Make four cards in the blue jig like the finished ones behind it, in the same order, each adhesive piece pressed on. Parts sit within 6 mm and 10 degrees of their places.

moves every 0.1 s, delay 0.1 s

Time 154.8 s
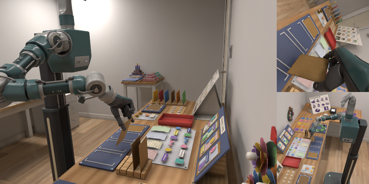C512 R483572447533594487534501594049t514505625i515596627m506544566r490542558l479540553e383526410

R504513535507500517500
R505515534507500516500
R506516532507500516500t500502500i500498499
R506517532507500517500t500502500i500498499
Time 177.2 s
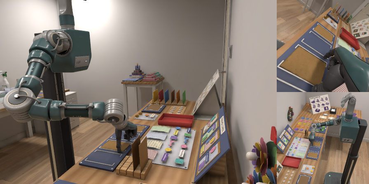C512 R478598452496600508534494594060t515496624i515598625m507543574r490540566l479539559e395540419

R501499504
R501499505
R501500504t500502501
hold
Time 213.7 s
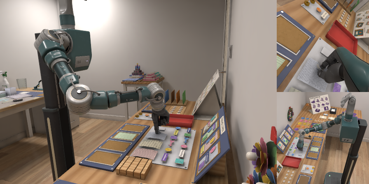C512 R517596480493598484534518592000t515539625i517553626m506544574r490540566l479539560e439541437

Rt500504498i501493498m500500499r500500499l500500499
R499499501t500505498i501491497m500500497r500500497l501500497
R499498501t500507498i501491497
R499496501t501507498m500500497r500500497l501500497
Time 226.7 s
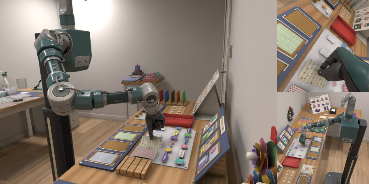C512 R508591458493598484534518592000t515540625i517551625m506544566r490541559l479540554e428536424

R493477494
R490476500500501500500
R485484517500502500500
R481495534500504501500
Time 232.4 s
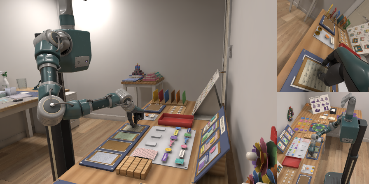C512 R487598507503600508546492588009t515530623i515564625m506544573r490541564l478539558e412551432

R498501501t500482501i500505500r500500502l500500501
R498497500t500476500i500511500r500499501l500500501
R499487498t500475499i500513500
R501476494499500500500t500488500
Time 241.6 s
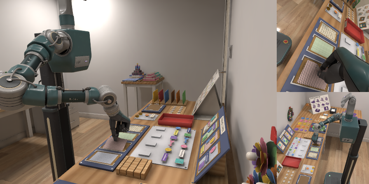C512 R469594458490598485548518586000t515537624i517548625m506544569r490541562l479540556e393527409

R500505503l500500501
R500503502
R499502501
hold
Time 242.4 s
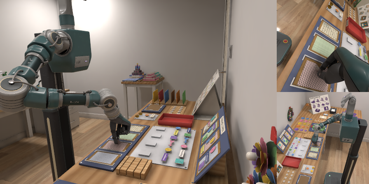C512 R469597459490598485549518585000t515536625i517548625m506544570r490541562l479540556e393528410

R500500503506501496500
R498500499512500492500
R497500496514500491500
R497502497514500491500
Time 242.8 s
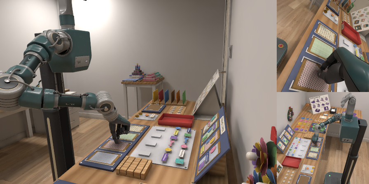C512 R469597459499600502550498586000t515536625i517548625m506544570r490541562l479540556e388525409

R499504498509501494500
R500505500
R500505502
hold
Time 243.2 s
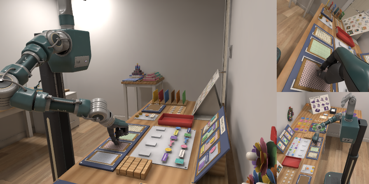C512 R469598459503600508551491586000t515536625i517548625m506544570r490541562l479540556e385525409

hold
Rt501503499
Rt500501500
R499504502t500499500
Rt500498500
Rt500498500i500503501
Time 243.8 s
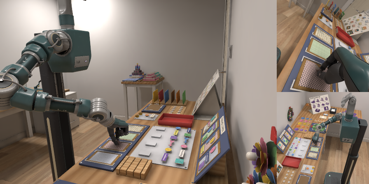C512 R469598459503600508551491586000t515536624i517548624m506544570r490541562l479540556e385525409

R499504501t500497500i499504501
Rt500493500i498509501m500500501r500500501
Rt500488501i497519501m500500502r500500502l500500502
Rt500486501i497523500m500500503r500499503
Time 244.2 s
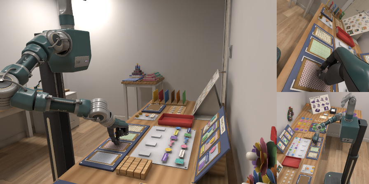C512 R469598459503600508551491586000t515535623i517552626m506544570r490541562l479540557e385525409

Rt499485501i499509498m500500503r500499503
Rt499486501i500499499l500500501
Rt499494502
R498501501i500500501
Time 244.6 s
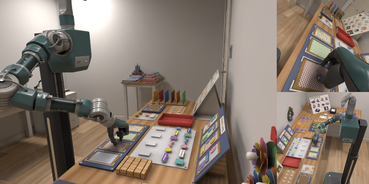C512 R469598459503600508551491586013t515527623i515565625m506544574r490540566l478540559e385525409

R499497501t500494501i500506500
R502488499499501500500t500491501i500510500l501499501
R507479497500504500500i500509500
R515483491500510500500t500497500
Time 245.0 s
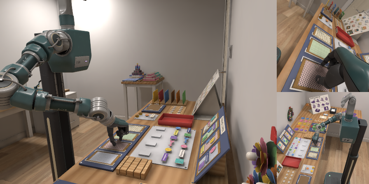C512 R470595458503600507552492585023t515520625i515572626m506544574r490540566l479539559e385523408

R523493485500516501500
R527499482499518501500
R528501481499519501500
R528501481499519500500
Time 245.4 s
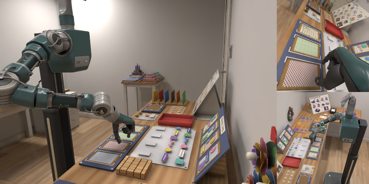C512 R480592452503600506570494571026t515519625i515575626m506544574r490540566l479539560e389525409

R528500481499519500500
R528500481500519501500
R528500481500519501500
R528501481499518500500
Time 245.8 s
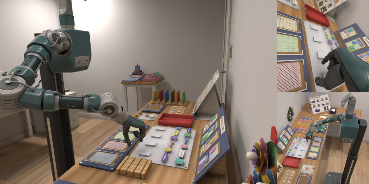C512 R495593442503600505589495545026t515519624i515575626m506544574r490540566l479539560e394530411

R528501481499518500500
R527500481499519501500
R528500481499519501500
R528500481499519501500
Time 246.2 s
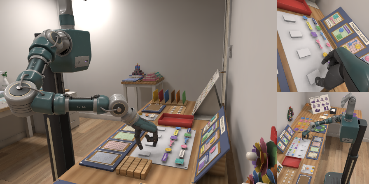C512 R508593434502600503598497518026t515519624i515575626m506544574r490540566l479539560e403535415

R528500481499519500500
R528500481499519500500
R527500481499519501500
R528500481499518501500
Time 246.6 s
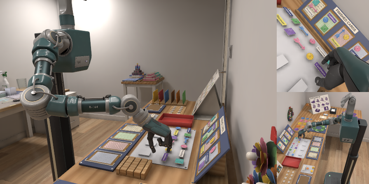C512 R519594426502600501600498493026t515519624i515575626m506544574r490540566l479539560e413539421

R527500482499518501500
R523500485499516500500
R517500489499512500500
R509500494499506500500
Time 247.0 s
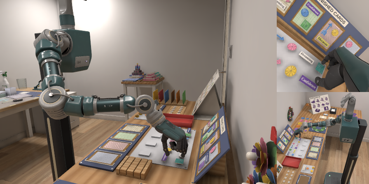C512 R531594419501600500595499469026t515519624i515575626m506544574r490540566l479539560e425541427

R503498499499502500500
R499499501
hold
hold
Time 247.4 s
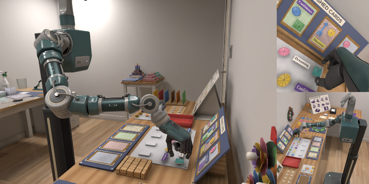C512 R532594418501600500594499465026t515519624i515575626m506544574r490540566l479539560e426541427

hold
R499505501
R499510501
R500512502
R500511502t500504500i500496500
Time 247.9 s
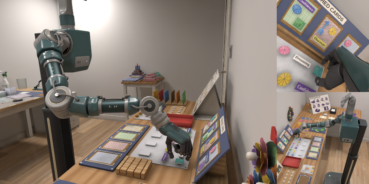C512 R532597418501600499594499466026t515519624i515575626m506544574r490540566l479539560e426542428

R499507502t500506500i500491500
Rt500506500i500494500
Rt500505500i500493500
R500499501t500504500
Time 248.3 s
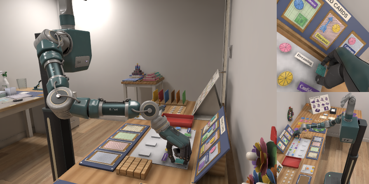C512 R532600418501600499594499466017t515524625i515568626m506544574r490540566l479539560e426542429

Rt500501499i500497499
Rt501505499i501494498m500500499r500500499l500500499
Rt501509498i501491498m500500497r500500497l501500497
R499498501i501491498
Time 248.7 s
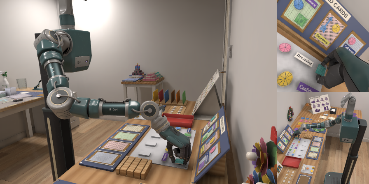C512 R532600418501600499594499466015t515525624i515566625m506544573r490540565l479539558e426542429

R499495502t501510498m500500497r500500497l501501497
R498486505m500500497r500500497l501500497
R495480511t500509498m500500497l500500498e494496493
R489485526m500500497r500500497l500500498e488501496
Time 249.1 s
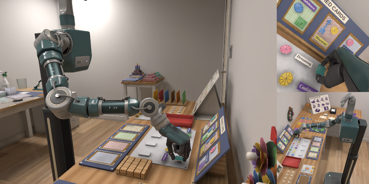C512 R531595420501600499594499466014t515525624i515566626m507544569r490540561l479539555e425541427

R483494541e484509502
R480499551t501509498m500500497r500501497l500501498e484513507
R480500552
R480500552500500500500m500500497l500501498
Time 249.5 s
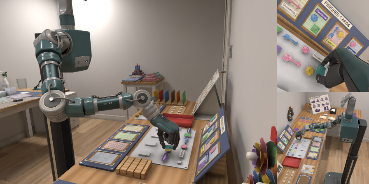C512 R523593439501600499594499465014t515526624i515566626m507544565r490541558l479540553e418546429

R480500552m500501498r500501499
R480500551
R480500551
R480500552m500500499r499501499l500501499
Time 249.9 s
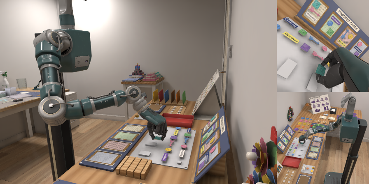C512 R512593463502600499594498465015t515526624i515566626m507545563r490541557l478541551e413553436

R480500552e496513518
R479501551e497512519
R479501551e498513522
R480500551e499514525
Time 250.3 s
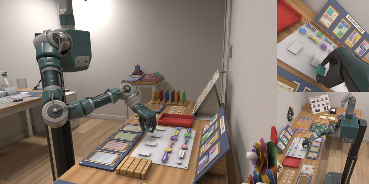C512 R503593482502600499594498465015t515526624i515566626m507545562r490542556l478542551e411559444

R480500551e499513526
R481501548e499511526
R483503543e499510524
R489509528e498507516
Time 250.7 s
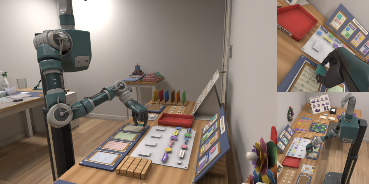C512 R494594501502600499594498465015t515526624i515566626m507545562r490542556l478542551e410564455

R495514513e496503507
R498511504
hold
hold
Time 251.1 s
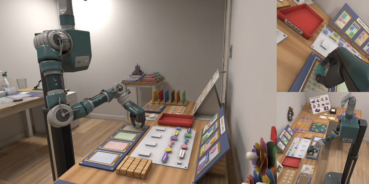C512 R493598505501600499594498465015t515526624i515566626m507545562r490542556l478542551e409565458

hold
Rt500504499i500495499
Rt500501500i500499500
Rt500499500i500501500
Rt500499500i500502500
Rt500498500i500502500
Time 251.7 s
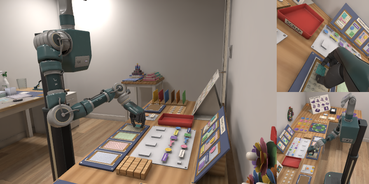C512 R493598505501600499594498465017t515524624i515568626m507545562r490542556l478542551e409565457

Rt500497500i500503500
Rt500496500i500505500m500499504r500500503l500499503
Ri500504500m500499506r500499504
Rm500500507r501497505l501498506
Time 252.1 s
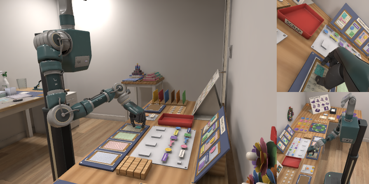C512 R493598504501600499594498465023t515520624i515573626m507544567r490541559l478541553e409565457

Rm500500506r500499505l501499504
R499498501m499500505r500500504l500500503
R499495501m499500504r500501503l500500502
R495494502500500502500t500501500r500500502
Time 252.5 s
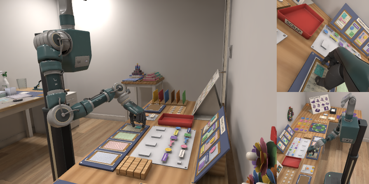C512 R493596504501600499594499465024t515520624i515574626m506544573r490541564l478540558e409565457

R490494504502500506500m500500501r500500502l501500501
R487496505504500508500l501500501
R487499504504500508500
R491502503502500506500
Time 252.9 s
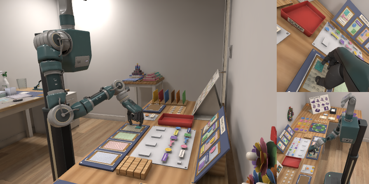C512 R487595506490599504593511465023t515521624i515574626m506544574r490540566l479540559e408565458

R496506502
R499507502
Ri500499500
R498504501500500501500
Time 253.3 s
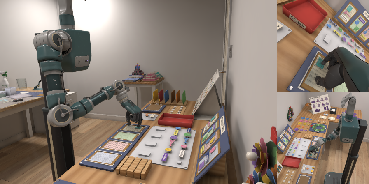C512 R487596506490599504593511465022t515521624i515573626m506544574r490540566l479540559e408565459

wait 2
R498501502i500498500
R499497501t501505499i501494499m500500499r500500499
R502487498t501509498i501490498m500500497r500500497l500500497
R508479492500500499500t501509499m500500497
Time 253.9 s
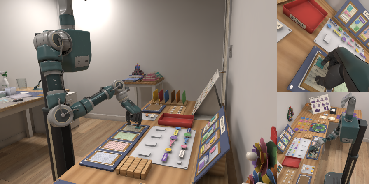C512 R487594505489599504593512465015t516525623i516567625m506543572r490540565l479540558e409565459

R519485479499500498500i500495499m500500497r500500497
R528496466499500498500t499496501i499504501m500500503r500500503l500499503e512491480
R533501461499500497500m500500502r500500502l500500502e512489478
R533502460498500496500t499495501i499505501m500500502r500500502l500500502e511489481
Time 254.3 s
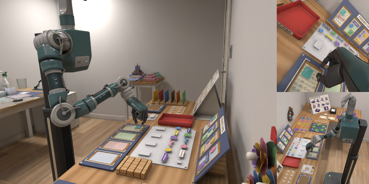C512 R501591491492600502594508465015t515526624i515568625m506543572r490540565l479539558e414562452

R532502462498500496500m500500502r500500501l500500501e510490483
R532502462498500496500e511490485
R533502461e512489487
R533502461499500497500e513489488
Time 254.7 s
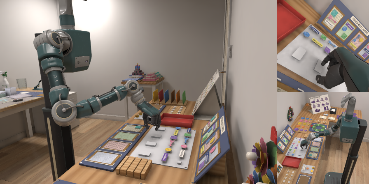C512 R514592476496600501594504465017t515524624i515570625m506543574r490540566l478539559e420557446

R533502461498500496500e514489489
R531502462498500496500
R526501469499500496500
R519501478499500497500
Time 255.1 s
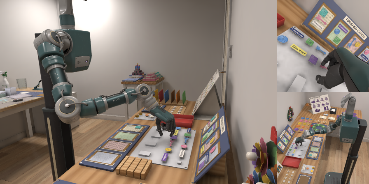C512 R530594459502600499594498466017t515524624i515570625m506543574r490540566l478539559e426553442

R510500488
hold
hold
hold
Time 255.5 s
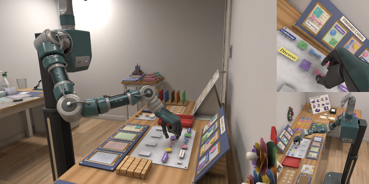C512 R532594457502600499594497466017t515524624i515570625m506543574r490540566l478539559e428552442

R499505502
R499511502
R499513502
R499511501t500503500i500498500
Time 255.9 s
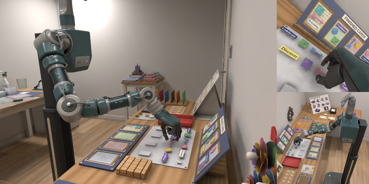C512 R531598458502600498594497466017t515524624i515570625m506543574r490540566l478539559e427553443

R499507501t500509500i500492500
Rt500511500i501489500
R500500501t500503499i500497499
R500500501t501507498i501495498m500500498r500500498l501500498
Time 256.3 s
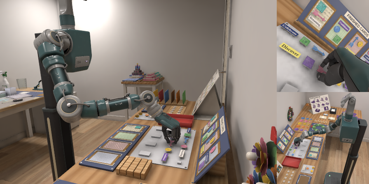C512 R531599458502600498594497466006t515531625i515562625m506543574r490540566l478539559e427553443

Rt501508498i501494498m500500497r500500497
Rm500500497r500500497l501501497
Rm500500497r500500497
R499498501i501493498m500500497r500500497l501500498
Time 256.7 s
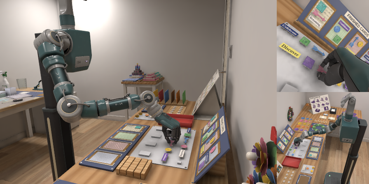C512 R531600458502600498594497466005t515533624i516562625m506543571r490540563l479540556e427553443

R499495502m500500497r500500497l500500498
R497487504t501507498m500500497r500500497l500500498
R494481508
R484485520500500499500m500500497r500501497l500501498
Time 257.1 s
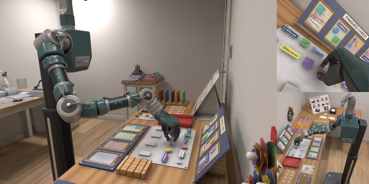C512 R530594460503600498594497465004t515533624i516562625m507544567r490540559l479540554e426553443

R473494533499500499500e482509503
R467499540499500499500t500507498m500500497l500501498e479511506
R466499541499500498500
R467500541m500501498r499501499l500501499
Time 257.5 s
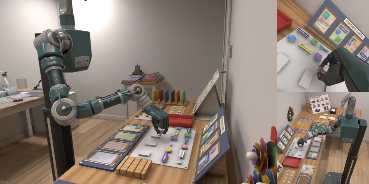C512 R517593473505600497594494465004t515533624i516562625m507544564r490541557l478541552e417557445

R467500542499500499500
R467500541499500499500
R466500542499500499500t501507498m500501500r500502499e482510515
R466500541500500499500
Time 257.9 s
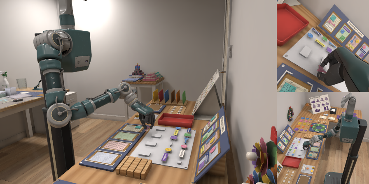C512 R500593492508600496593491465005t515533624i516562625m507545563r490543556l478542551e409563452

R467501540500499498500
R470502539
R473503534499500499500
R483509522e491504509
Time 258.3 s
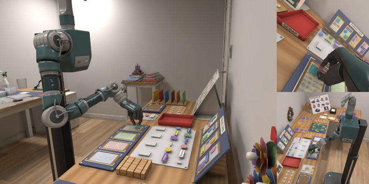C512 R488593506510599496593489466005t515533624i516562625m507545563r490543556l478542551e401566460

R492514510
R498511502
hold
hold
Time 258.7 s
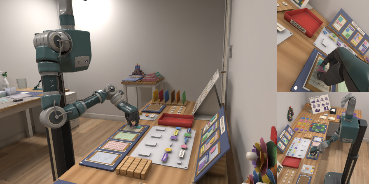C512 R486597508510599496593489466005t515533624i516562625m507545563r490543556l478542551e399567460

hold
Rt500504499i500496499
Rt500499500i500499500
Ri500501500
Rt500498500i500502500
